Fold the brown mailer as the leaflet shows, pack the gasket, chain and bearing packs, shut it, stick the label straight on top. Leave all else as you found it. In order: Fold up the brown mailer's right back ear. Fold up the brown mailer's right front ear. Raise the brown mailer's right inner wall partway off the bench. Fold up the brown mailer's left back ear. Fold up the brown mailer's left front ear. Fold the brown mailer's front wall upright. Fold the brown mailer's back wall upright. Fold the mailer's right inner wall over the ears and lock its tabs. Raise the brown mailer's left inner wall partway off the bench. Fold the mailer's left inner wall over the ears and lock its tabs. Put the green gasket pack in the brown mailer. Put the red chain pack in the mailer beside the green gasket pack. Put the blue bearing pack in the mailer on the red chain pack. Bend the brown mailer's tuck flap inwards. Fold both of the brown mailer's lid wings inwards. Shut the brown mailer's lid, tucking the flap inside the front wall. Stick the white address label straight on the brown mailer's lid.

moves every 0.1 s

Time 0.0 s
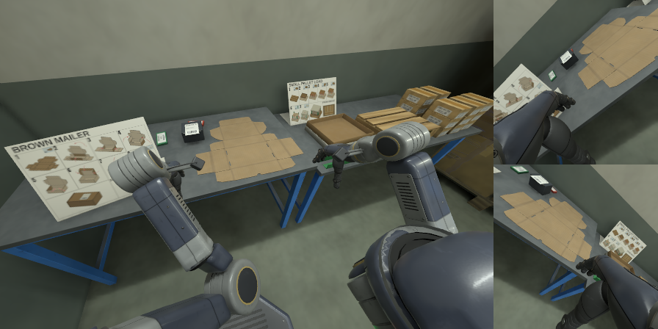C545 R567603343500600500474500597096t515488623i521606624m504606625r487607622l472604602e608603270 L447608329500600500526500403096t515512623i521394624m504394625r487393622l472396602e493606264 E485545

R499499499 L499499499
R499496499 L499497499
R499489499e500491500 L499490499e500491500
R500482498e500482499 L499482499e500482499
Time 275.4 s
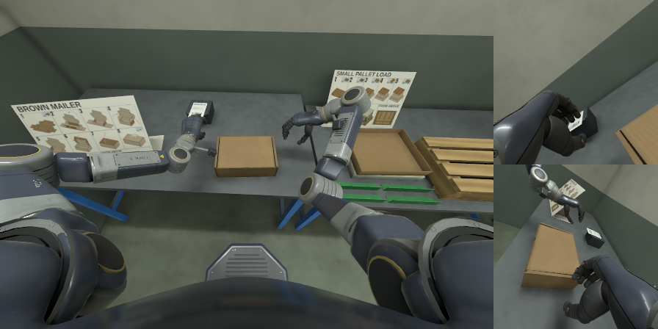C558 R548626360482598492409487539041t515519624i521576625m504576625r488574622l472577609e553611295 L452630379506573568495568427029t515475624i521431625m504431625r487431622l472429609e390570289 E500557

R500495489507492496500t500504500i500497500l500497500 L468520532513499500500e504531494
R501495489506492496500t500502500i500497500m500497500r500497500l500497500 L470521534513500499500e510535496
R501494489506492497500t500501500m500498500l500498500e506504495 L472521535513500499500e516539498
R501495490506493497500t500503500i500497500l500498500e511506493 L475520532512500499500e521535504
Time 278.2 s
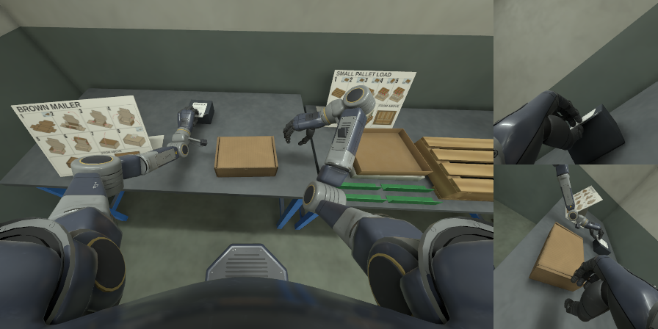C558 R548624355490599502404490524031t515523624i521569625m504570625r488571622l472572609e556615291 L437642412507556583495583444002t516459622i521442624m504441624r487441622l472440609e409591297 E500557

Lt501495498i500504499m500502499r500502500l500502500
Lt502485494i499509497m500505498
Lt502478490i499512495m500507497r500502500l500502500
Lt502483492
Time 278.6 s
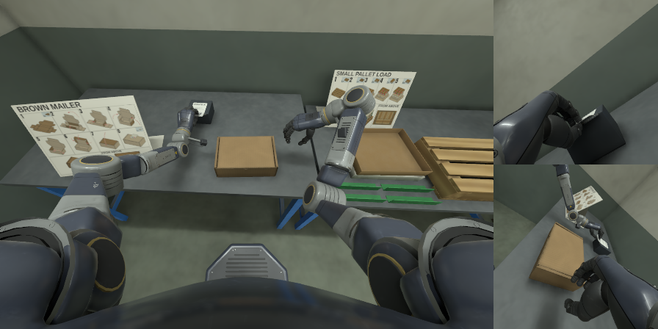C558 R548624355490599502404490524031t515523624i521569625m504570625r488571622l472572609e556615291 L437642412507556583495583445000t516455621i520443624m504442624r487443622l472442609e409591297 E500557

Li500513495m501507497r501505498
Lr501505498l500501500
Lt502484493l500501500
Lm500507498
Ll500501500
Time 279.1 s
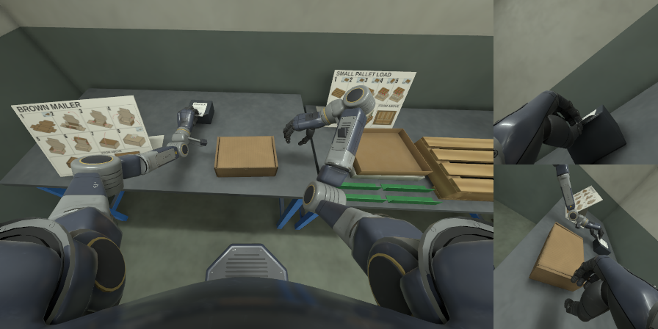C558 R548624355490599502404490524031t515523624i521569625m504570625r488571622l472572609e556615291 L437642412507555583495583445000t517455621i521444624m504443624r488444622l472444609e409590297 E500557

R500499500 L500499498
R497500502500499500500 L500494497t501482492i499513495m500508497l500501500
R495500504500498500500 L500486495
R494500504500498499500 L500479492
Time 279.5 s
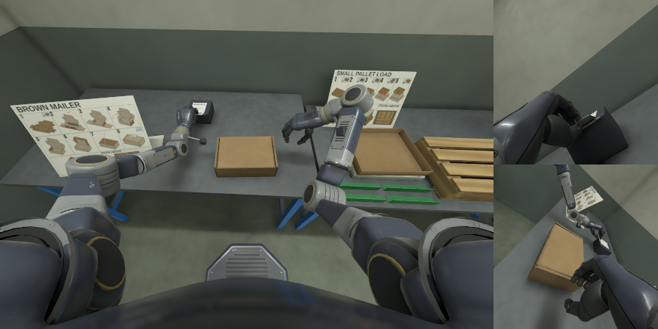C558 R547624356490599502403490523031t515523624i521569625m504570625r488571622l472572609e556614291 L437639411507556583495583444000t516454621i521444624m504445624r488445621l472445609e406589296 E500557

R493500504500498499500 L500474491e483487493
R493500504 L500471489i498514494l500501500e482485492
R494500505500498500500 L500468486e480484489
R494500505 L502463479e476483484
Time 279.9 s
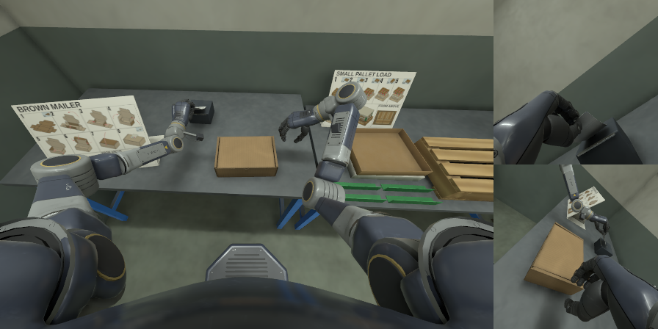C558 R544625358491600501403491520031t515523624i521569625m504570625r488571622l472572609e555613293 L437627407507556583496583444000t516454621i520444624m504445624r488448620l472446609e397583292 E500557

R494501505501498500500 L507461473500500500500e476483481
R494501505501498499500 L520469469500498500500e486489488
R494500505500498499500 L534480468500497500500e497497497
R495500505 L542489469500497500500e504503504
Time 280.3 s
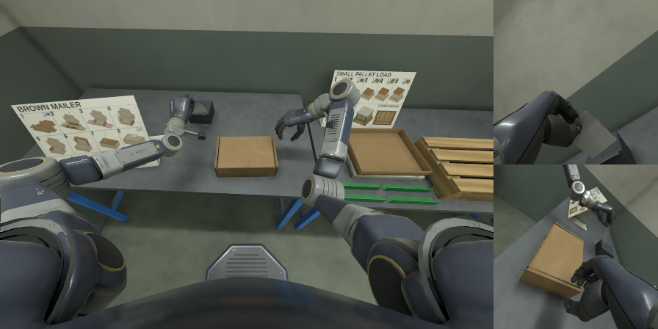C558 R541625361492600502402492517031t515523624i521569625m504570625r488571622l472572609e555611295 L445614394505556583497583444000t516454621i519444624m504445624r488448620l472446609e390578286 E500557

R495501505500499500500 L544492470500497500500e510508509
R494501505500498500500 L545493469500497500500e514511512
R494500505500498500500 L544493469500497500500e518514514
R494500505501498500500 L544494468500497500500e522516515
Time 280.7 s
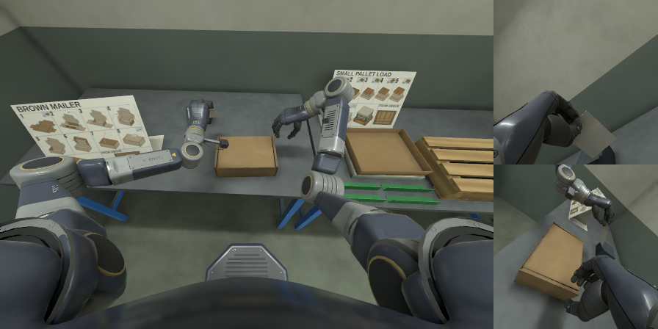C558 R539625364492600501401492515031t515523624i521569625m504570625r488571622l472572609e554609297 L462611382501556583499583444000t516454621i519444624m504445624r488448620l472446609e395582290 E500557

R493500505501498499500 L544494468i501515494m501507497e525517515
R493501504500498499500 L544496469501499500500e527517515
R494501504 L543497469e530517515
R494500505500499500500 L543497468e533517515
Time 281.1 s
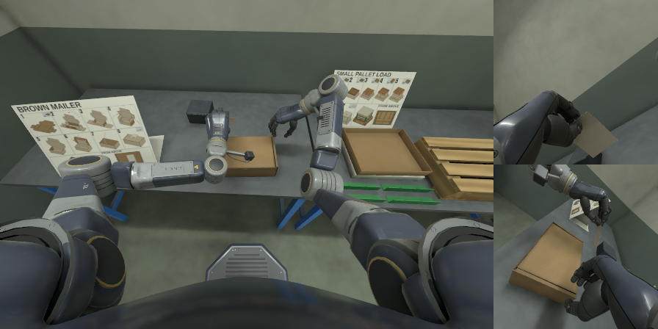C558 R535626366493600501401493512031t515523624i521569625m504570625r488571622l472572609e553607298 L483609367499556583501583444000t517454621i522444625m504445625r488448620l472446609e407590296 E500557

R494500505500498500500 L541500469e535517513
R494500505500498500500 L536511478e534517509
R494500505501498500500 L528520487t500485493m500508496
R496500502 L515515494
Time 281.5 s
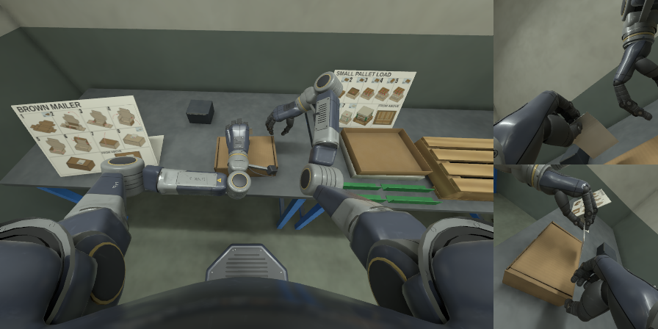C558 R533627369493600501401493509031t515523624i521569625m504570625r488571622l472572609e552605301 L498613357499556583501583444000t517454621i522444625m504445625r488448620l472446609e421597300 E500557

hold
hold
hold
L500499499
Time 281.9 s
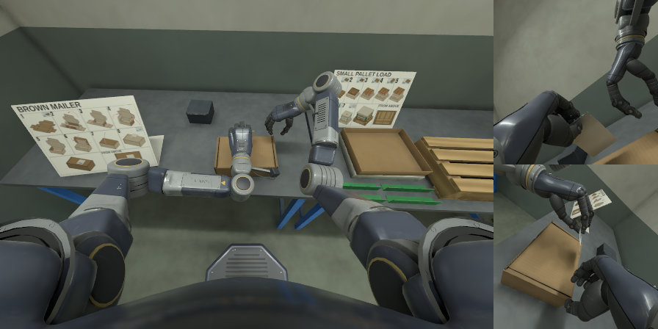C558 R532626369493600501401493509031t515523624i521569625m504570625r488571622l472572609e552605301 L500615357499556583501583445000t517454621i522445625m504445625r488448620l472446609e423598300 E500557

hold
R498500499 L500503499
R496501499 L500508500
R494502499500499499500 L500512500
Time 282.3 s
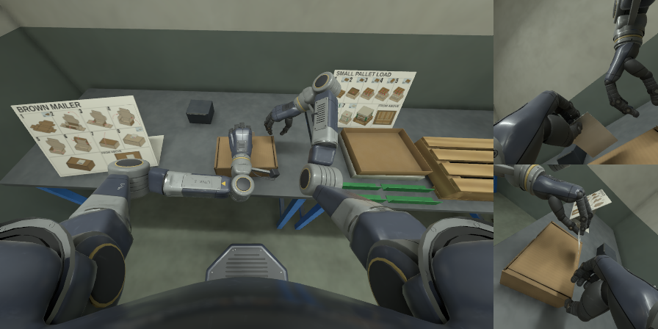C558 R532627369493600501401493509031t515523624i521569625m504570625r488571622l472572609e552605300 L500616357499556583501583444000t517454621i522445625m504445625r488448620l472446609e423599300 E500557

R493502499 L500513500
R493501499500499500500 L500512497
R494502499500499500500 L500511491
R494502500500499500500 L500511488e502504498
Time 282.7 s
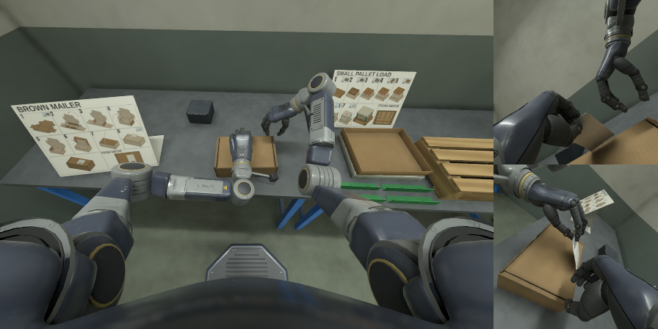C558 R529628369493600501400493507031t515523624i521569625m504570625r488571622l472572609e551605300 L500621356499556583501583444000t516454622i522445625m504445625r488448620l472446609e423601298 E500557

R494501499500499500500 L500512487m501508495
R493501499500499499500 L500513487
R493502499500499499500 L500513487
R494502499500499500500 L500513489
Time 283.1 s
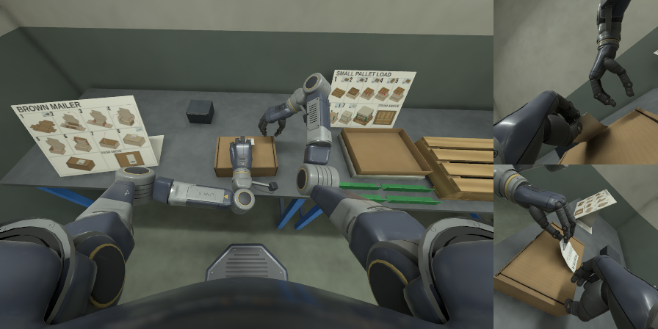C558 R526629370494600500400494506031t515523624i521569625m504570625r488571622l472572609e550604301 L500628350499555583501583445000t516454622i522445625m504445624r488448620l472446609e424604297 E500557

R494501499500499500500 L500514491
R494501499 L501514492
R494502499500499500500 L500513493
R495502499 L500509495
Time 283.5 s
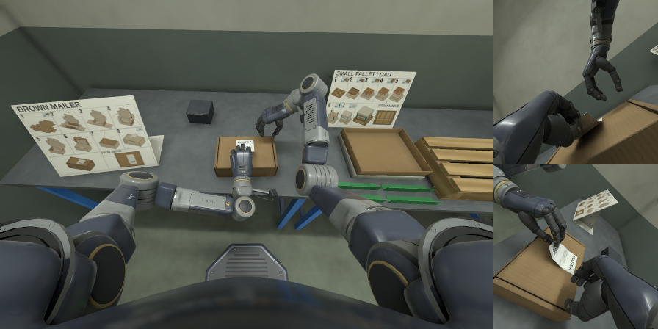C558 R523630370494600500400495504031t515523624i521569625m504570625r488571622l472572609e549604301 L500634347499555583501583445000t516454622i522445625m504445624r488448620l472446609e425607294 E500557

hold
R499499499
hold
hold
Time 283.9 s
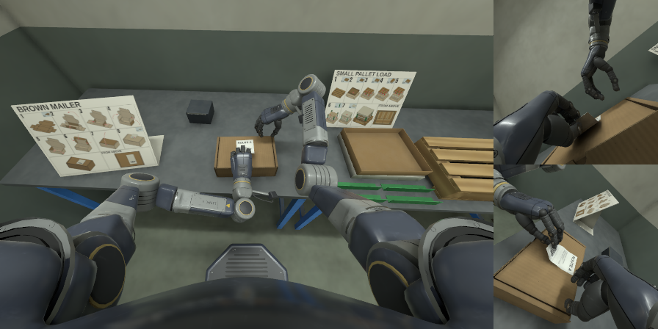C558 R522630370494600500400494504031t515523624i521569625m504570625r488571622l472572609e549604301 L500635347499556583501583444000t516454622i522445625m504445624r488448620l472446609e426607294 E500557

R480502495501499498500
R460505492500497496500
R453509490498497496500
R456511491497497497500
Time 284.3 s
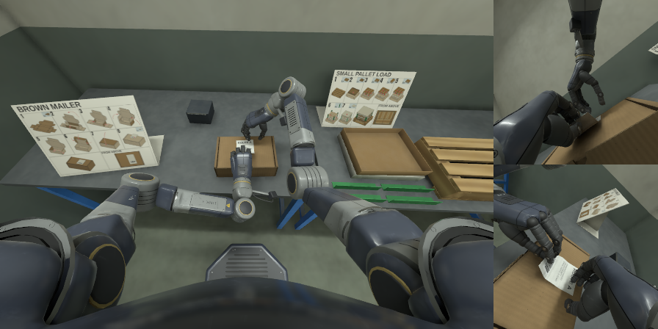C558 R507633367499600498400499500031t515523624i521569625m504570625r488571622l472572609e543605300 L500635347499556583501583444000t516454622i522445625m504445624r488448620l472446609e426607294 E500557

R469515494497498499500
R485516497497499500500
R495514498
R499510499
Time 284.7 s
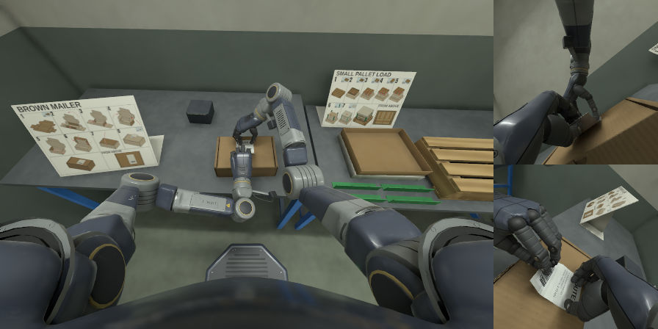C558 R500638366500600495400500499031t516523624i521569625m504569624r488571622l472572609e539604300 L500635347499555583501583445000t516454622i522445625m504445624r488448620l472446609e426607294 E500557

hold
hold
Rt499501500 Lt501485493i498515493
Rt499502500
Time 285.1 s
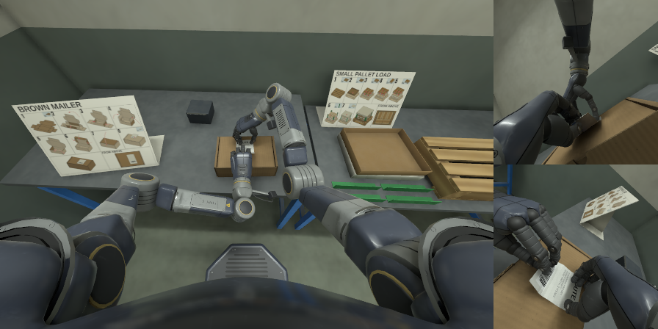C558 R500638367500600496400500499031t516522624i521569625m504568624r488571622l472572609e539604301 L500635348499555583501583445000t516454622i522445625m504445624r488448620l472446609e426607295 E500557

Rm499503502 Lt500489495i498511495m500506497
Lt500496499i500504499m500502499
Lt500501500i501499500m500499500r500499500l500499500
Rt499503500m499504502 Lt500502500i501498500m500498500r500498500l500498500
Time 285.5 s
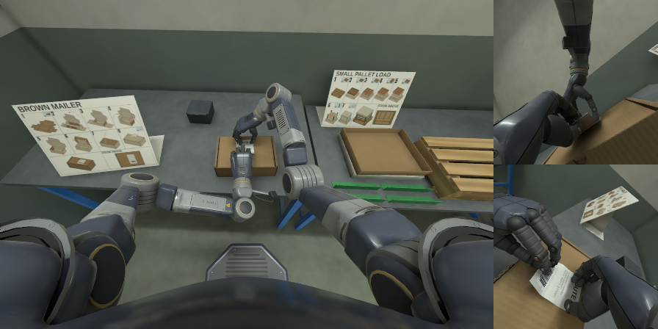C558 R500638367500600496400500499031t515522624i521569625m504568624r488571622l472572609e539604301 L500635348499555583501583445000t516456622i522443625m504444624r488447620l472445609e426607295 E500557

hold
hold
Rt499503500m499505502 Lt500502500i500498500m500498500r500497500l500497500
Lt500503500i500499500
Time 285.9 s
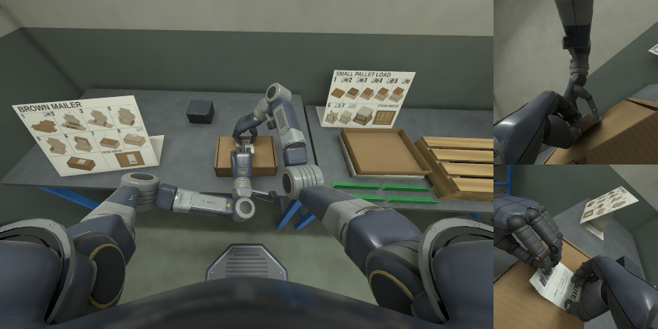C558 R500638367500600496400500499031t515523624i521569625m504569625r488571622l472572609e539604301 L500635348499555583501583445001t516458622i522442625m504442624r488444620l472443609e426607295 E500557

Rt499503500m500505503
hold
Rt499503500 L500500499t501501500i500499500m500499500
R501510498 L500500492e501499501
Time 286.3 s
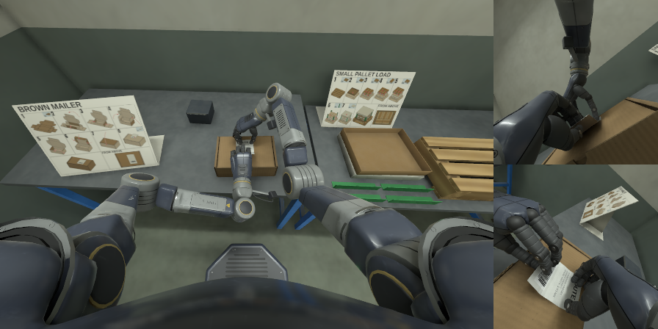C558 R500638367500600496400500499031t515523625i521569625m504569625r488571622l472572609e539604301 L500635347499555583501583445003t516460622i522441625m504441624r488443620l472441609e426607295 E500557

Rt498504500m500506503 L500500484t500501500r500499500l500499500
L500500481t500502500i500499500m500499500r500497500l500497500
L500500481t499505502i500498501m500498501r500495501l500493500e499510490
L500500482t499506502i500498501m500498501e497514484
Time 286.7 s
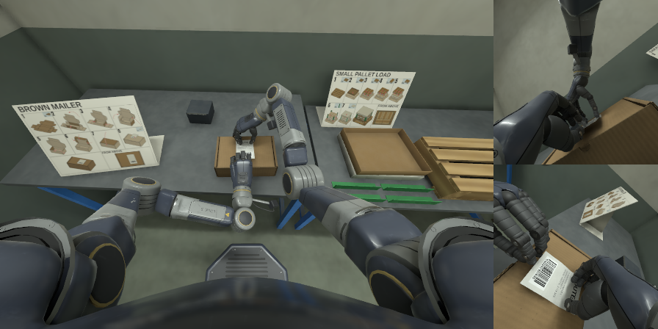C558 R500638367500600496400500499030t515524625i521569625m504569625r488571622l472572609e539604301 L500635340499555583501583445008t516462622i522440625m504440625r488440620l472438609e426609293 E500557

R501510498m499507503 L500500483t499506502i500498501m500498501r500497501l501497500e497514483
Rt499503499 L500500489i499499500e498508489
Lm500499500
hold
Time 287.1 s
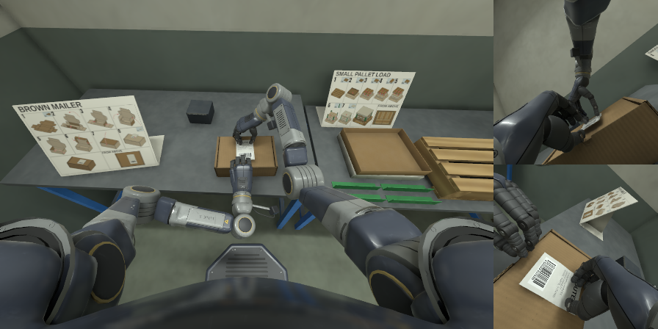C558 R500638367499600496400499499029t515525624i521569625m504569625r488571622l472572609e539604301 L500635335499555583501583445015t515468624i521438625m504438625r488438621l473435609e425613288 E500557

Rt499501499m500508503
Lt500501500
hold
Rm500509503 L500500501
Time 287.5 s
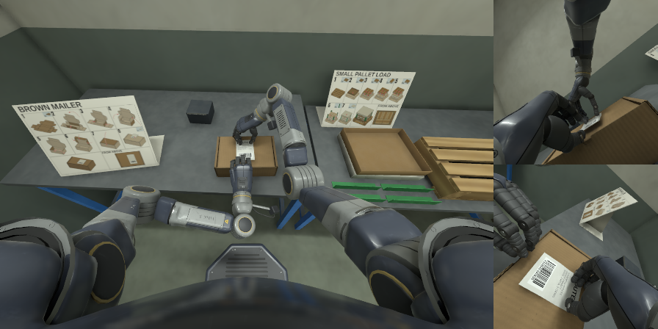C558 R500639367499600496400499499029t515525624i521569625m504569625r488571622l472572609e539604301 L500635335499555583501583445016t515469624i521438625m504437625r488437621l473435609e425613288 E500557

Rt499500500 L500501501
hold
Rm499509504
Rt499499501m499510504
hold
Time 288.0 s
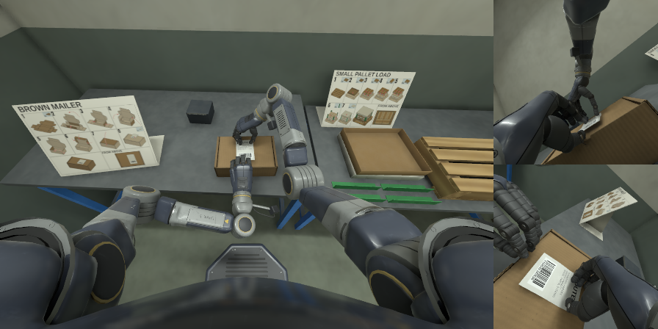C558 R500639367499600496400499499029t515525624i521569625m504569624r488571622l472572609e539604301 L500635335499555583501583445016t515469624i521438625m504437625r488437621l473435609e425613288 E500557

R502508498 L496497497499502500500
R502506498t500498501 L489493492497506500500
R502505497m500510504 L484489489495508500500
R502503497t500497500 L483488487495509501500
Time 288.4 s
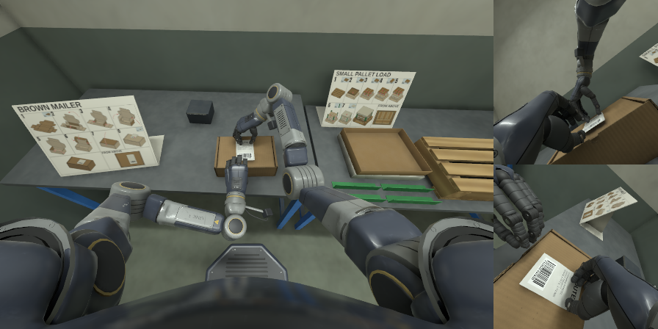C558 R500638367499600496400499499030t514525625i521569625m504570625r488571622l472572609e539604300 L496633332505559581497581441016t515469624i521438625m504437625r488437621l473435609e417608289 E500557

R502502491 L477488489495511501500
R502503483 L465488492493513501500
R501503479t501500500 L460489494492513502500
R501504480t501501500 L465491495493511502500e450451477
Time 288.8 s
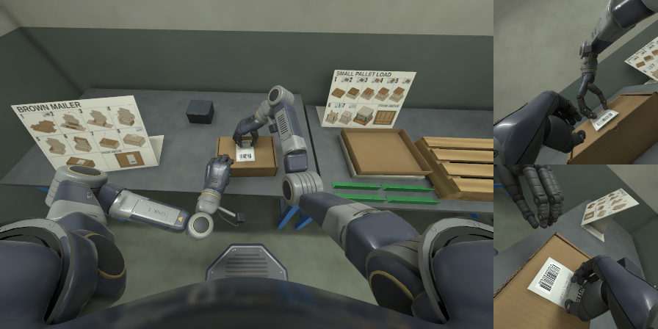C558 R501638361499600496400499499035t514523624i521569625m503576627r488571622l472572609e540608296 L483628328518567572483575435016t515469624i521438625m504437625r488437621l473435609e398587289 E500557

R501504483m501501501 L471493496494510502500e451471449
R502505485m501500500 L472492496495510502500e456469444
R502508489m501499500 L465490496494511502500e465447452
R502511493m501499501 L459490497493511503500e471438448
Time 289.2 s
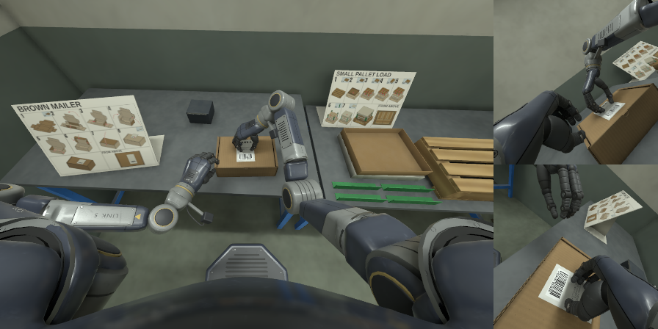C558 R500638357499600496400499499033t515524624i521569625m504575627r488571622l472572609e540612292 L469624326527573562471568433016t515469624i521438625m504437625r488437621l473435609e379570268 E500557

Rm501498500 L457490498492511503500e480448435
Rm501498501 L459491498492511503500e490466431
R504506494m501497501 L466493498493509504500e498479447
R504502492m501497501 L475496499495505504500e501481474
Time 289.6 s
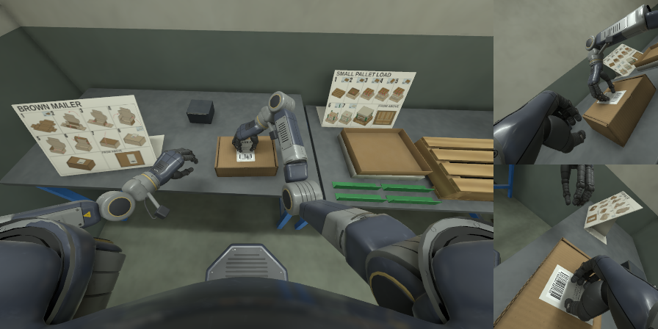C558 R500638356499600496400499499032t515524624i521569625m504572626r488571622l472572609e540613292 L452621325531581549457558431016t515469624i521438625m504437625r488437621l473435609e374552242 E500557

R504502487m501497501 L488498500e501488493
R503502482 L498499500499501500500e500496499
R502502479m500499500 Le500500501
R502503480m500501500
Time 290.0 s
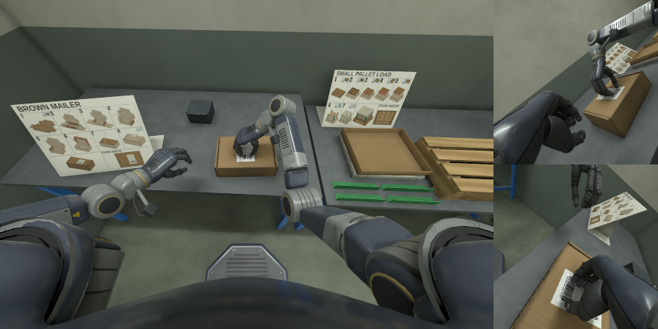C558 R501638350500600495400499499030t515524624i521569625m505568626r488571622l472572609e540616287 L448621325531583547454556431016t515469624i521438625m504437625r488437621l473435609e374549239 E500557

R502505486 L502499499
R502508493m500502501
Rm500503501
R502506497m500504501
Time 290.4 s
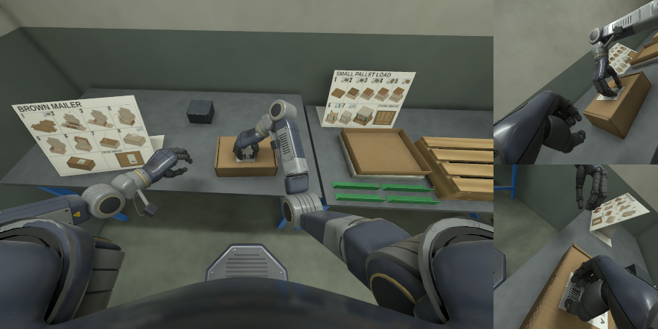C558 R501639347500600496400500499029t515524624i521569625m504567625r488571622l472572609e541618285 L448620325531583547454556431016t515469624i521438625m504437625r488437621l473435609e374549240 E500557

R502500497
R502494499m500504502
R501492504m499504502
R501492511m499500500
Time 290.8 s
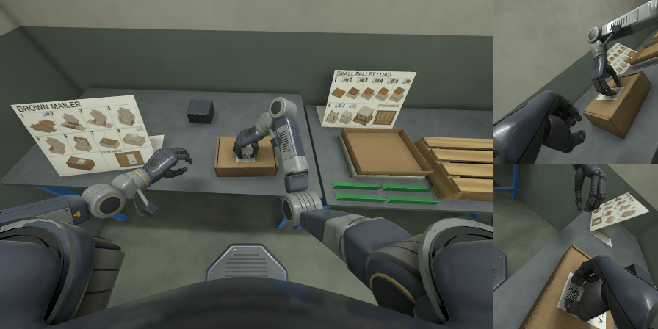C558 R501637347500600495400500499031t515524624i521569625m504572626r488571622l472572609e540617286 L448620325531583547455556431016t515469624i521438625m504437625r488437621l473435609e374549239 E500557

R501496526m500499499
R501499539m500498499
R501501540
R500503532
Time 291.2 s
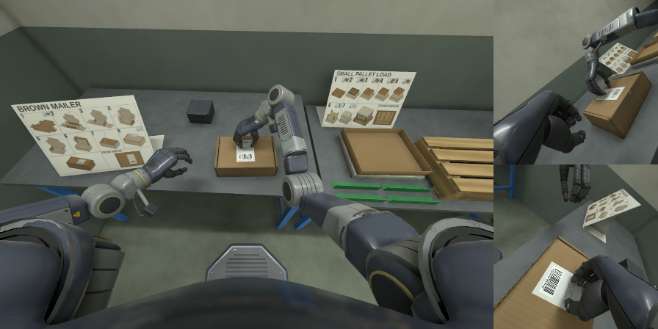C558 R501636360500600494400500499031t515524624i521569625m504570625r488571622l472572609e540607298 L448620325531583547455556431016t515469624i521438625m504437625r488437621l473435609e374549239 E500557

R501506518
R501507506
R501507500
R501509499m500501501
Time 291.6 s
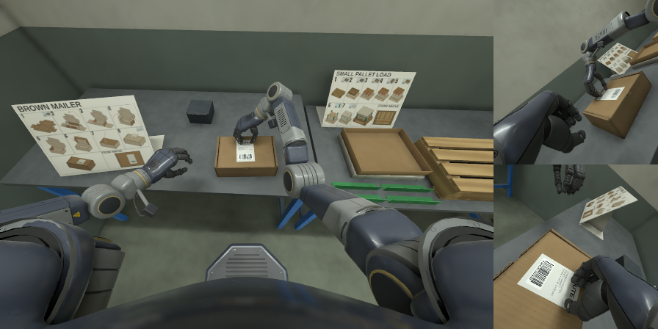C558 R501638368500600495400500499030t515524624i521569625m504569624r488571622l472572609e540603301 L448620325531583547455556431016t515469624i521438625m504437625r488437621l473435609e374549240 E500557

Rm500502501
hold
R502509499
Rt499500500m500503502
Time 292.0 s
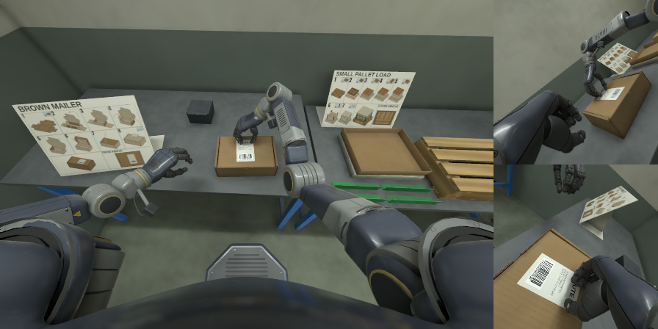C558 R500638368500600496400500499030t516523624i521569625m504569624r488571622l472572609e540603302 L448621325531583547455556431016t515469624i521438625m504437625r488437621l473435609e374550240 E500557

hold
Ri500501500
hold
Rm500504502
Rt498501500 L502499500
Rm499504503
hold
Rt497500500m499505503
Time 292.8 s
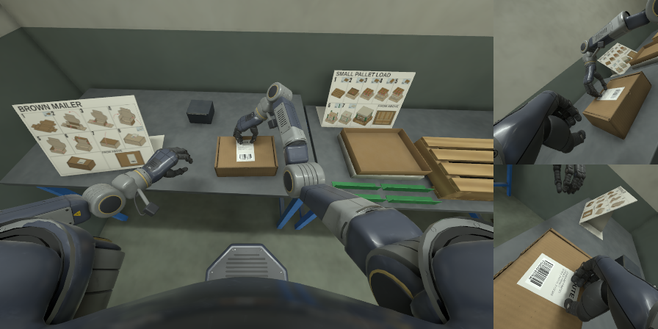C558 R500638368500600496400499499031t516523624i521570625m504569625r488571622l472572609e540603302 L449620325531583547455556431016t515469624i521438625m504437625r488437621l473435609e374550240 E500557

hold
Rt497501500
R502504498m499506503
R503496498
R512483495501502502500t500500501m500506503
R527470491504506505500t502500500
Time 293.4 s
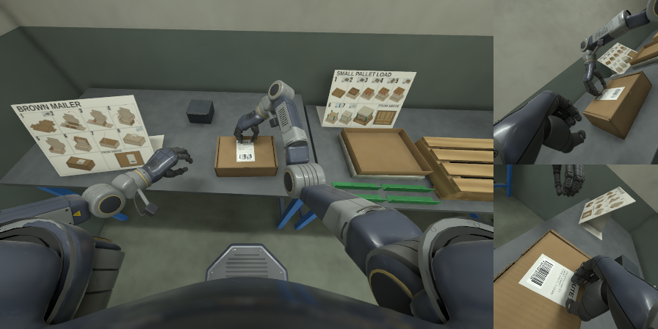C558 R503635367499600496400499500033t513524625i521570625m503574628r488571622l472572609e541604300 L449620325531583546455556431016t515469624i521438625m504437625r488437621l473435609e374550239 E500557

R540469485504509506500m501497498
R546476481502509505500m500496498
R548484480501508503500m500496498e512514487
R548489480500507502500t500499500
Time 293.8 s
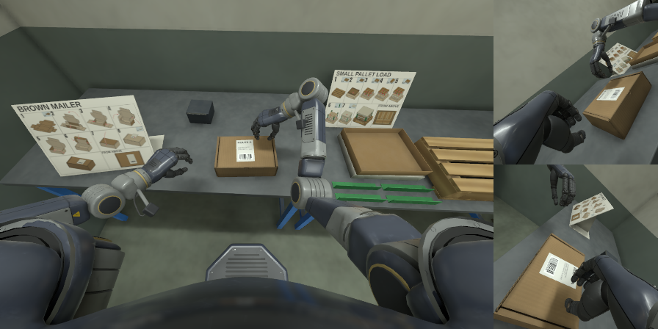C558 R521624360491600502401491513031t515524624i521570625m504571626r488571622l472572609e547612294 L449620325531583547455556431016t515469624i521438625m504437625r488437621l473435609e374549239 E500557

R548491480500508502500
R549492479500508502500
R550491479500507502500e532509489
R550491479500507502500e547508485
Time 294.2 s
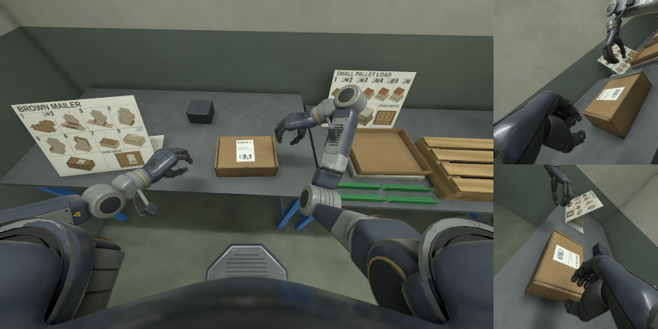C558 R542620352488599504404488524031t515524624i521570625m504570625r488571622l472572609e556617288 L449620325531583547455556431016t515469624i521438625m504437625r488437621l473435609e374550239 E500557

R537494483499506502500e537505487
Re516501494
R502500498
R499500500
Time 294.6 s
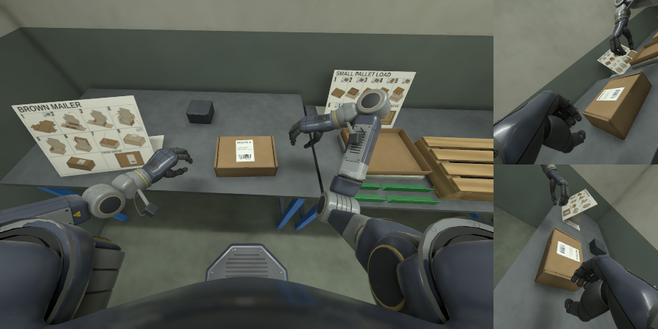C558 R551619348487599504405486529032t515523624i521570625m504570625r488571622l472572609e565618285 L448620325531583547454556431016t515469624i521438625m504437625r488437621l473435609e373550240 E500557

hold
hold
hold
hold
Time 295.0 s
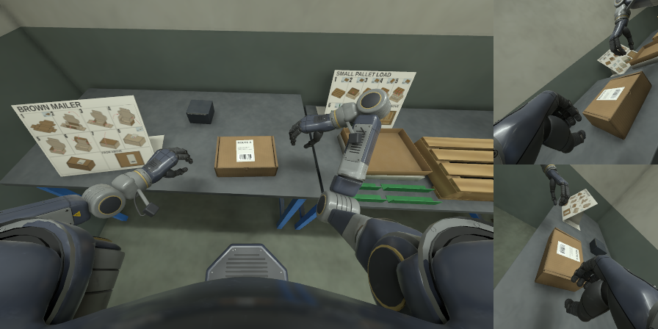C558 R551619348487599504405486529032t515523624i521570625m504570625r488571622l472572609e566618285 L449620325531583547455556431016t515469624i521438625m504437625r488437621l473435609e373550239 E500557

hold
hold
hold
hold
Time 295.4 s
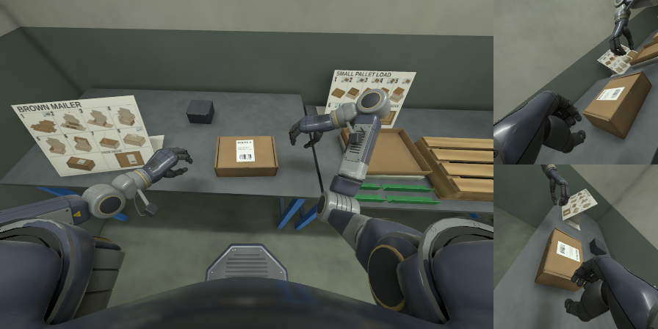C558 R551619348487599504405486529032t515523624i521570625m504570625r488571622l472572609e566618285 L449620325531583547455556431016t515469624i521438625m504437625r488437621l473435609e374550239 E500557

hold
hold
hold
hold
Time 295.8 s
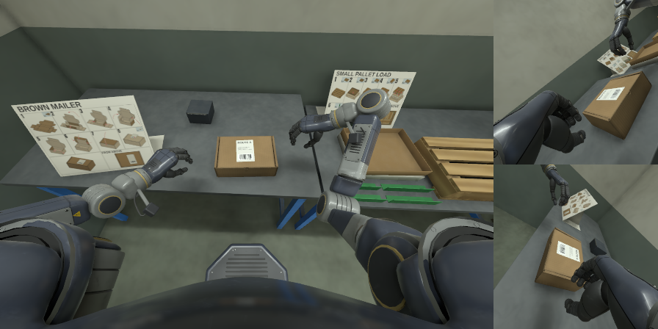C558 R551619348487599504405486529032t515523624i521570625m504570625r488571622l472572609e566618285 L449620325531583547455556431016t515469624i521438625m504437625r488437621l473435609e373550239 E500557

done
